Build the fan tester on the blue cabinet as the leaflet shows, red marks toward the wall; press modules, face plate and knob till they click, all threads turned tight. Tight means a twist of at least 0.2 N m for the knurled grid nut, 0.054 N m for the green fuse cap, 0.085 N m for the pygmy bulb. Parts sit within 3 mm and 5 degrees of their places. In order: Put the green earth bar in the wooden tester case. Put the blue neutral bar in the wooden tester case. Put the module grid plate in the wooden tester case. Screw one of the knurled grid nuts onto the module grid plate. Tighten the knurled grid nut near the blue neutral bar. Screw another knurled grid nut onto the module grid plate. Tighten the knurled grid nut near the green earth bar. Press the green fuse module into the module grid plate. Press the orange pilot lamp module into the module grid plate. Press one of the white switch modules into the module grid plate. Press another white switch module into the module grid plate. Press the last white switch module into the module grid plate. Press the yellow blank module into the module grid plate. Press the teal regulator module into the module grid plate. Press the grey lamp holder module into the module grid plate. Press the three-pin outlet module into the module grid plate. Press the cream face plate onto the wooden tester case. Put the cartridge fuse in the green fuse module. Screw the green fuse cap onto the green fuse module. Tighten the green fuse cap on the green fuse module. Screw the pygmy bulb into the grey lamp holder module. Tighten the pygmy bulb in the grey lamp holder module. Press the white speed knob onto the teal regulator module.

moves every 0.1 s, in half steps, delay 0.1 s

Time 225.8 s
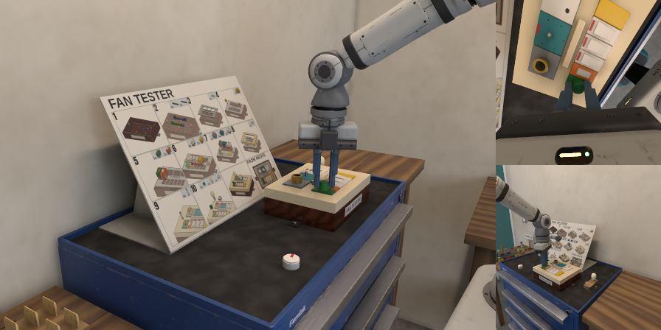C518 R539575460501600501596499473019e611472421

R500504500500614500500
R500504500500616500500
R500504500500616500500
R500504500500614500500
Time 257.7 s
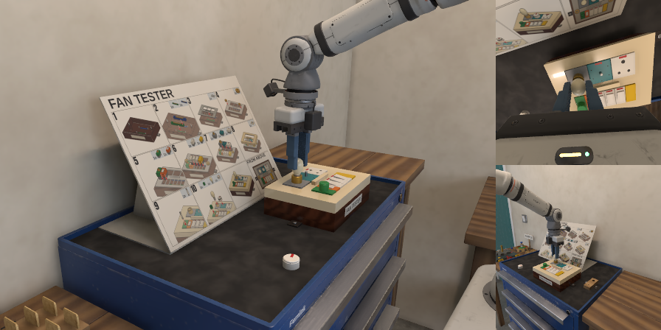C518 R526569471500600500583500556024e601475427

R502500501500622500500
R502500501500610500500
R502500501501596498500
R502500501501582498500
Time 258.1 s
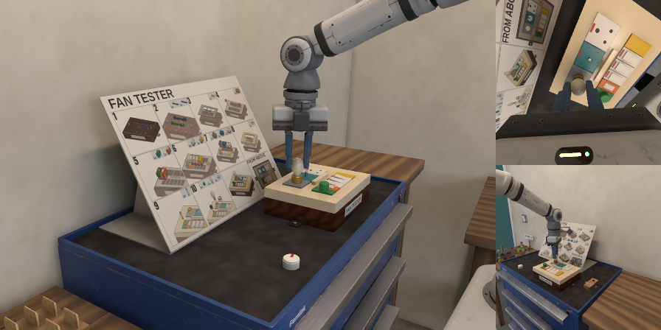C518 R526569471501600500598500482025e601475427

R503500500500572500500
R503500500500562500500
R501500498500552500500
R501500498500532500500
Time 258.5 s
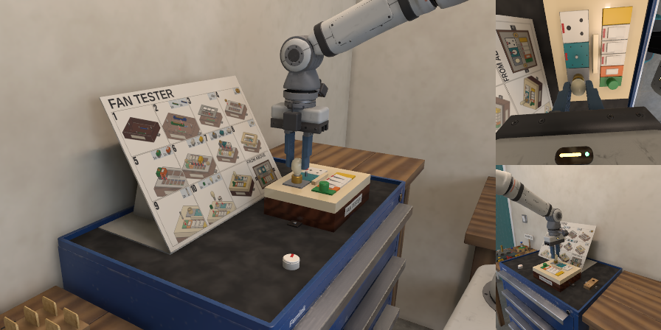C518 R526569471501600501581500441025e601475427

R502500501500514500500
hold
hold
R502500501500500500510
R503500500500500500508
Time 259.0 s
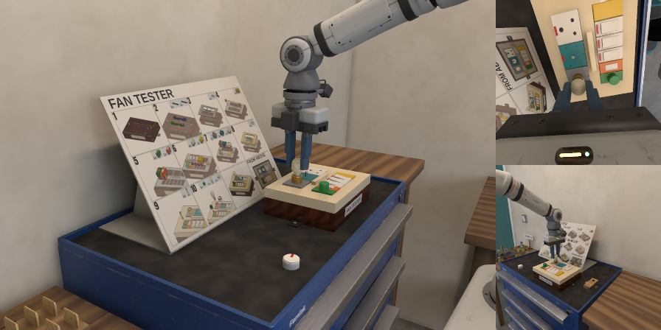C518 R526569471501600500578500437025e601475427

hold
R500498500
hold
hold
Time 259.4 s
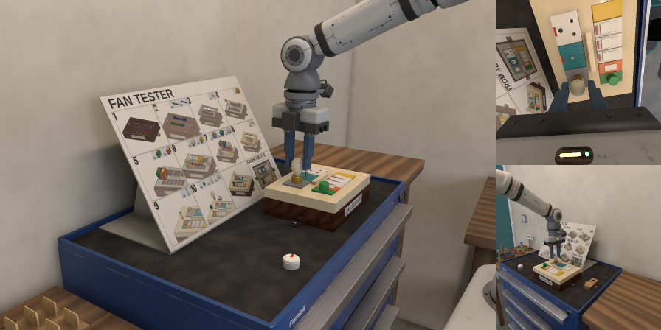C518 R527569471501600500578500437033e601475427

hold
R500488500
R500474500
R501458498
R500454494500502500507
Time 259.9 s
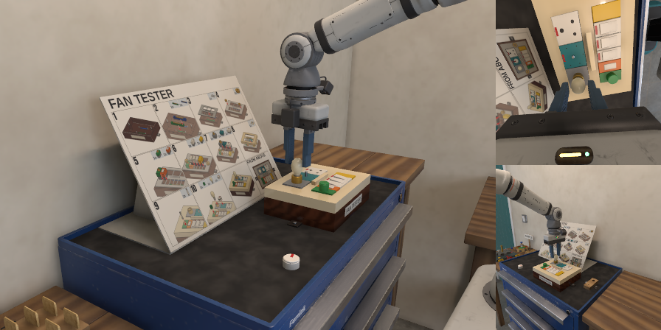C518 R527566471501600500578500437033e602475426

R496468473500504500500
R493488449500506500500
R491498416500510500500
R487500389500512500500
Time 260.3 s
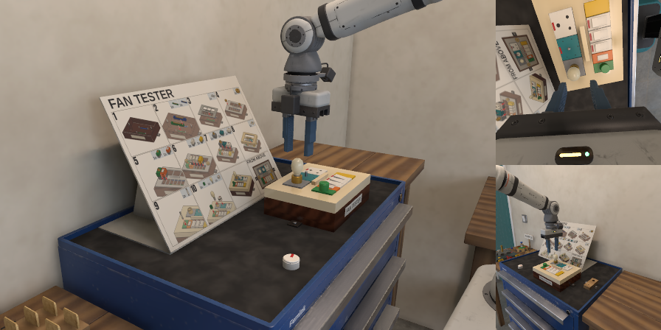C518 R526560464501600501575500434040e606473422

R484514374500514500500
R484532371500514500500
R484558371498516499500
R484578371497516500500
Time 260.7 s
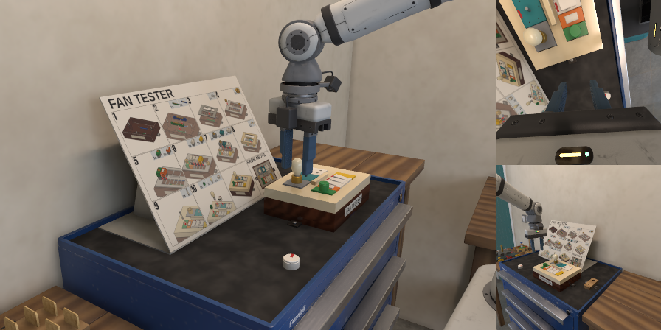C518 R522565438501600501568501427040e606473417

R486588380497514500500
R489582396500512500500
R492560430500508500500
R496538462499504502500
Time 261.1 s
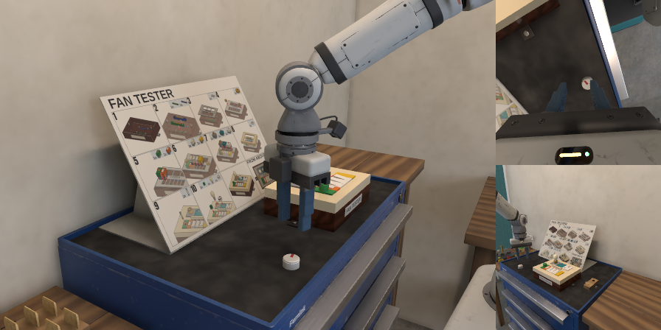C518 R520581415501600502561501421040e598475413

R499518486
hold
R500500500
hold
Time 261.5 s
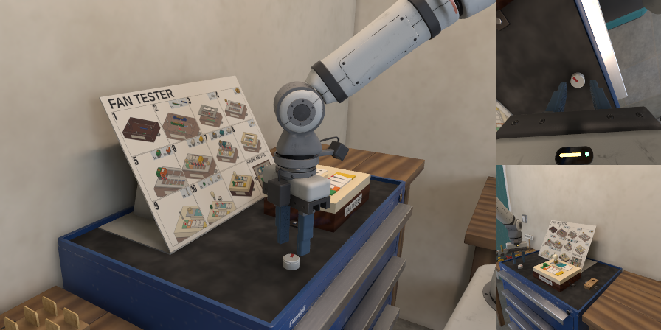C518 R519585411501600501560501420040e597475412

hold
hold
R499520502
R499538502
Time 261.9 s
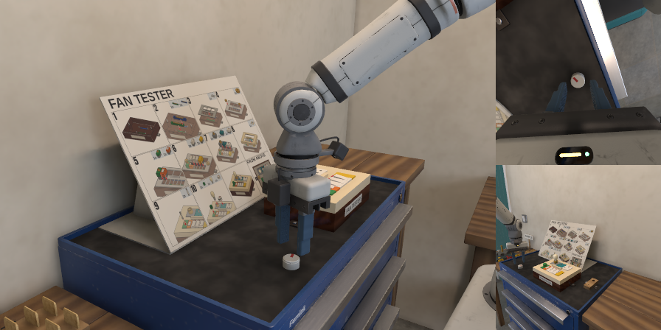C518 R519586412500600501560500420040e597475412

R497540500
R498528499
R501514498
hold
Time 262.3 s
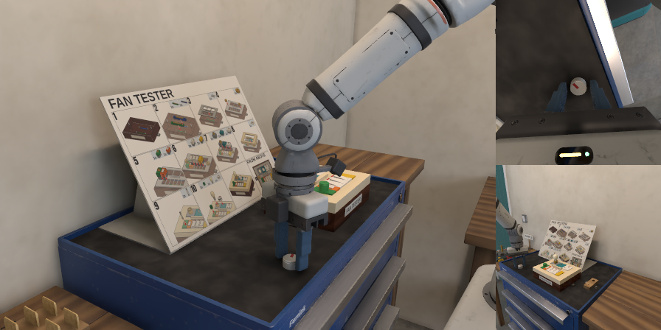C518 R519592412501600501560500420040e593477412

R500500500
R502500501500498500479
hold
hold
hold
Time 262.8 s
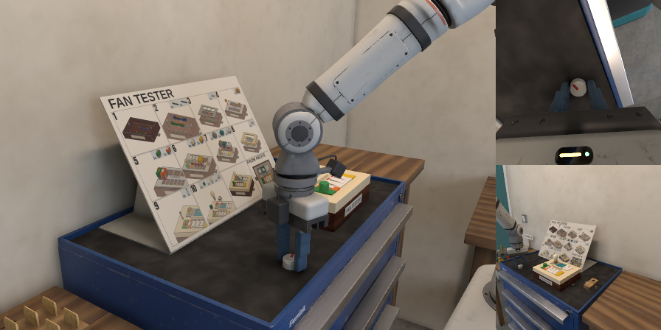C518 R519592412501600501561500421027e593476412

hold
hold
R500486500
R500470500
R500440500
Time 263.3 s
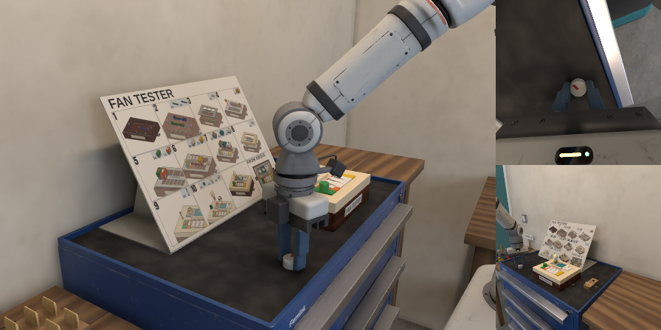C518 R519591412501600501561500421027e594476412

R500414500
R500396500
R500394500
R500396500
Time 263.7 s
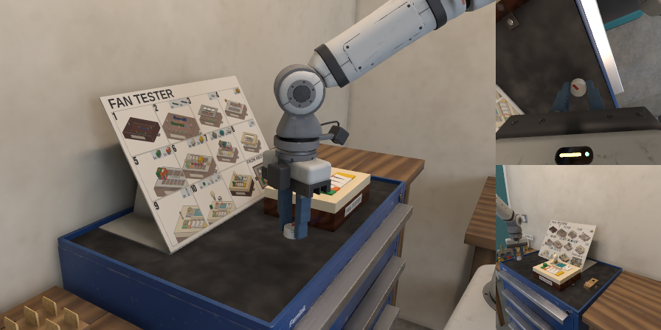C518 R519572412500600501561501421027e604473412

R500396500
R500394500
R500394500
R500396500
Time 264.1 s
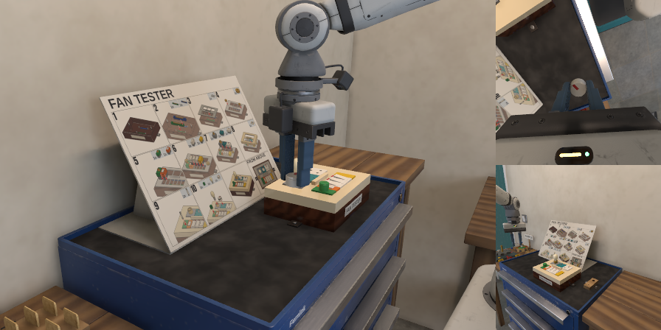C518 R519550412500600501561501421027e611472412

R500398500
R502412501
R509432505
R531462516
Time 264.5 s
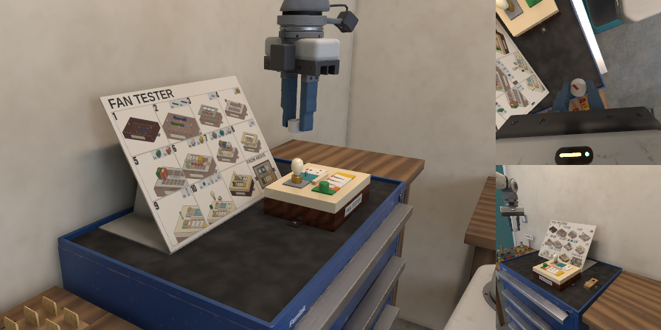C518 R519530412500600501561501421027e613472412

R555486531
R574498552
R576500571
R568500587
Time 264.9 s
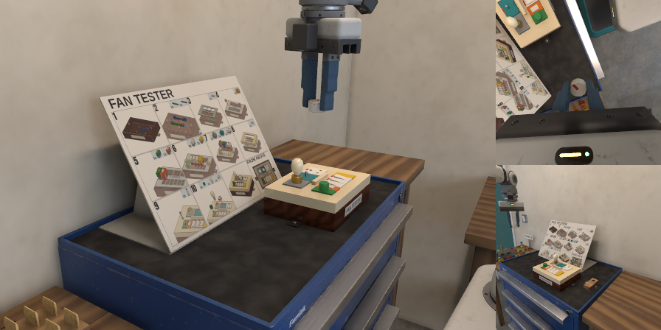C518 R531527420500600501561500421027e626471413

R553500598501492498500
R533500607501472498500
R517500612501450498500
R500500613501426498500
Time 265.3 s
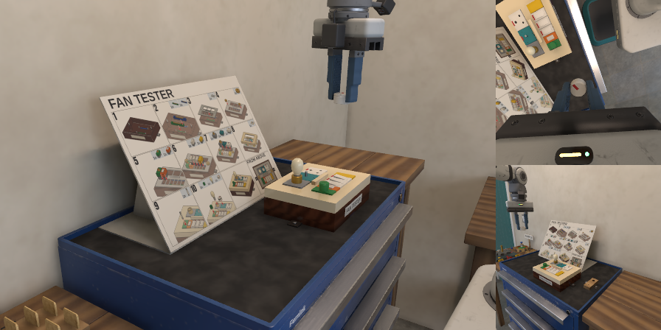C518 R541527441500600500571500429027e629471412

R489500614503410500500
R476502614502404501500
R469502613500404500500
R466506605501410498500
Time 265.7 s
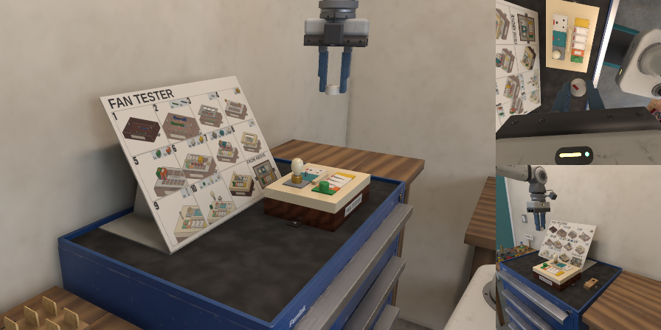C518 R538527467500600499600500493027e617471418

R466514592503420500500
R475540563502442501500
R484568534502468501500
R492586512502486501500
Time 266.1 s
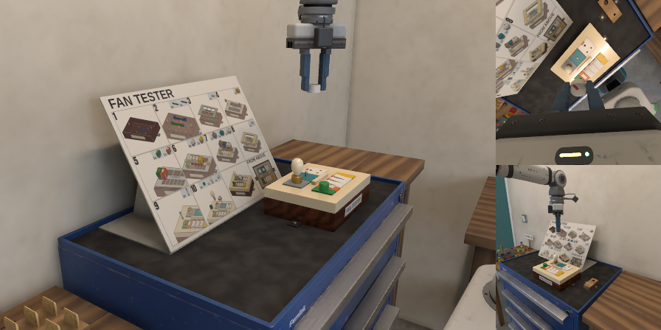C518 R533533480500600500594500534027e608473426

R497592503
R500596500
R500596500
R499594502
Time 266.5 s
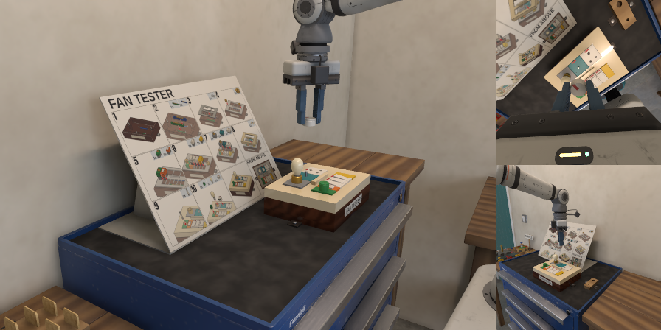C518 R533552481500600500593500537027e606474428

R500586500
R500564500
R500538500
R501516498
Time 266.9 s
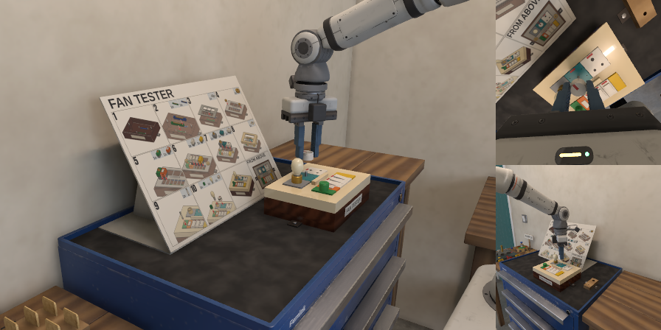C518 R532568481500600500593500537027e602475430

R501506498
R500500500
hold
hold
hold
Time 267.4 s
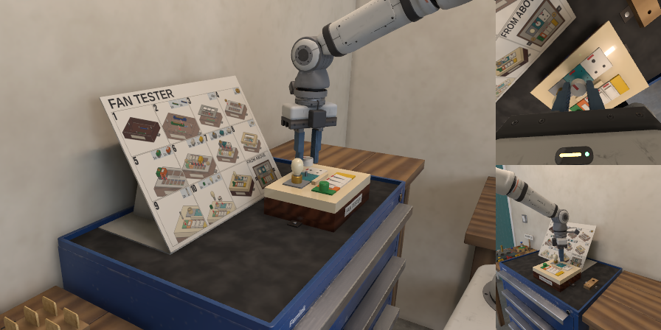C518 R533570481500600500593500537027e602475430

R500512500
R500524500
R500526500
R500520500
R500518500
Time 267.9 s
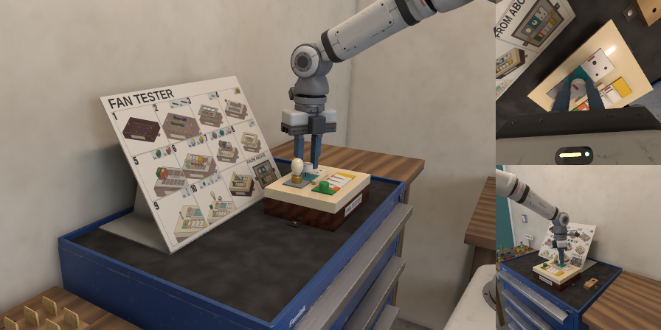C518 R533574481500600500593500537027e601476431

R500518500
R500520500
R500520500
R500522500
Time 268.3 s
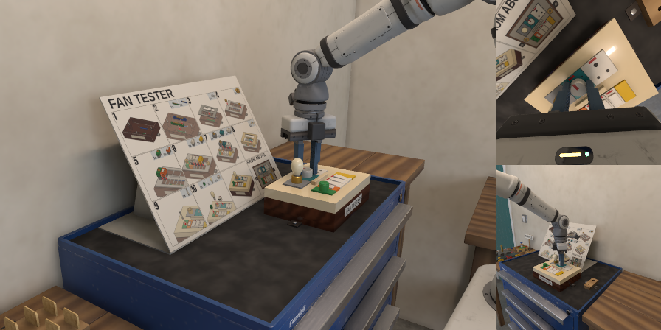C518 R533576481499600501593500537027e600476432

hold
R500512500
R500504500
hold
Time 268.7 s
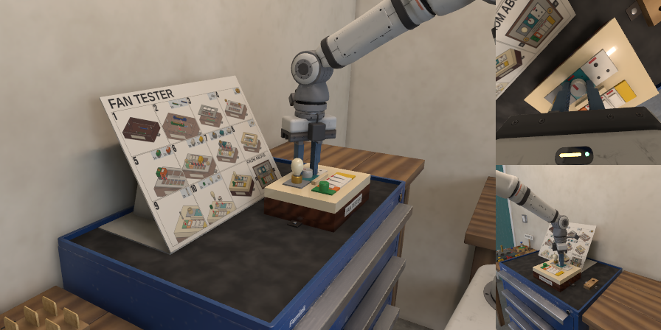C518 R533577481500600500593500537027e600476432

R500502500
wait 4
R500500500
R500496500
R500494500500500500510
R500494500500500500507
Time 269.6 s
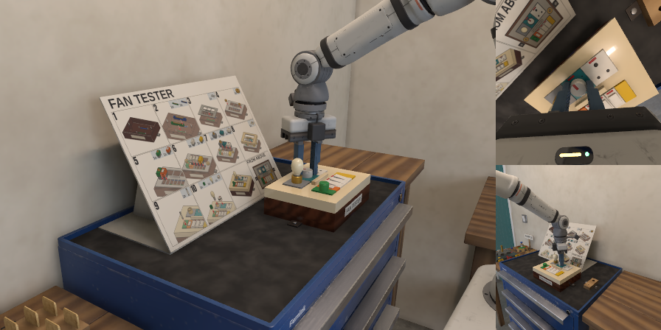C518 R533577481500600500593500537027e600476431

R500494500
hold
hold
hold
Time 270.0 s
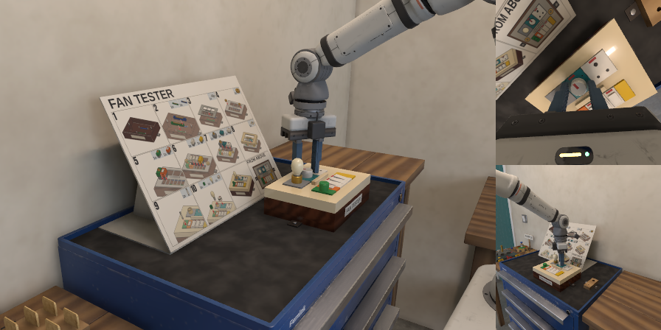C518 R532576481500600500593500537034e600476431

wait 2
R500492500
R500478500
R501454498
R501430498500500500536
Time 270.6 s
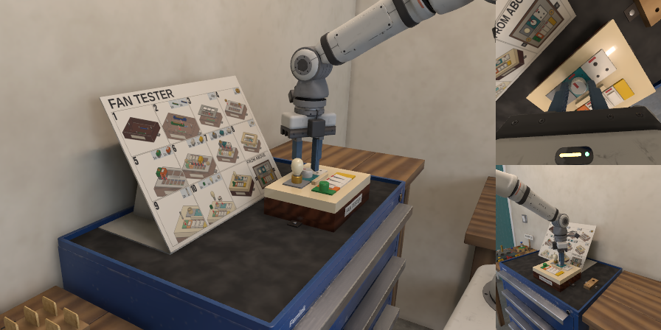C518 R532573481500600500593500537034e602475430

R505416497
R515414492
R537424479
R558438463498500499500
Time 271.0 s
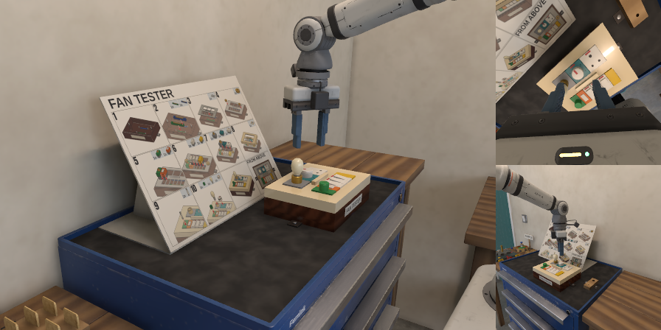C518 R535556480500600501593500537057e609473425

R570464455
R568488458
R547508469
R527516484
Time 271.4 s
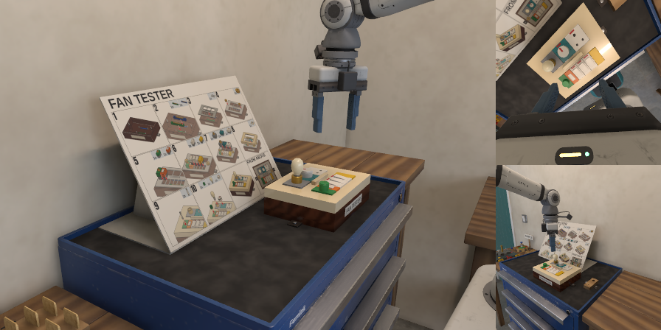C518 R548549471500600500593500537070e622471416

hold
R503504500
hold
hold
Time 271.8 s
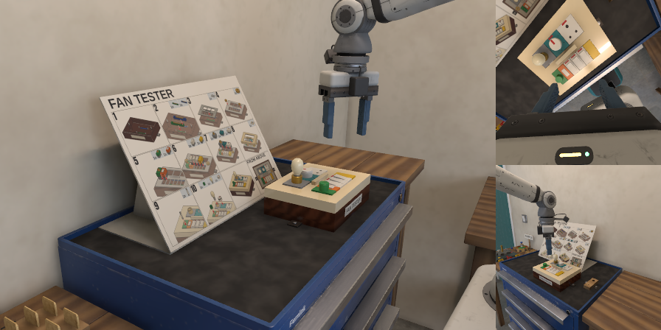C518 R550551470500600500593500537070e623471415

hold
hold
hold
hold
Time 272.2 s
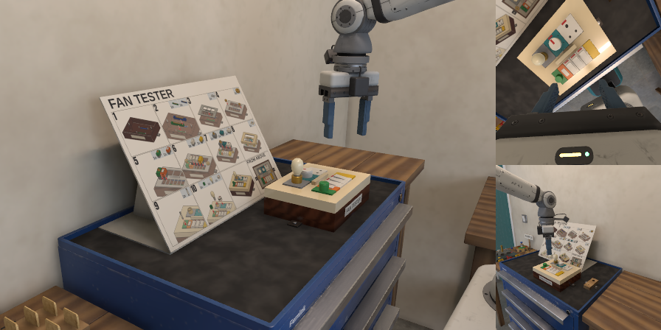C518 R550551470500600500593500537070e623471415

hold
hold
hold
hold
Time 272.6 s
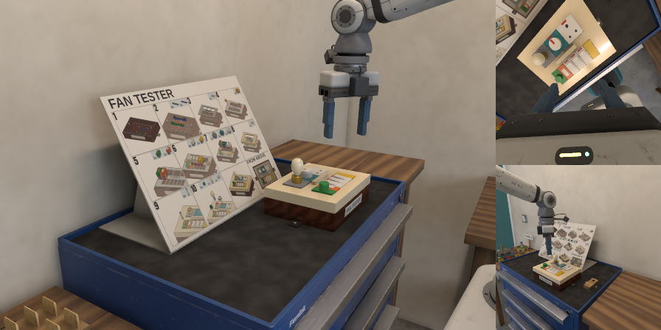C518 R550551470500600500593500537070e623471415

done
